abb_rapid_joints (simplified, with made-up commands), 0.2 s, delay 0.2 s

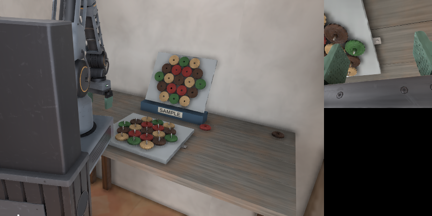R joints -2 13 143 0 24 22, 338 7 138, 0 0 -100, 35 94 0, 94. Torso joints 556. Base. Camera -614 -343 524, 93 7 -37, 10 -99 6
MoveAbsJ [-1.6,12.8,142.7,-0.3,24.3,22.2], v10, fine, tool0;
g_MoveTo 93.7;
Set_torso [556.0];
Set_base [0.0,0.0,0.0];

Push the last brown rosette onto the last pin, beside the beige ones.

Stop;
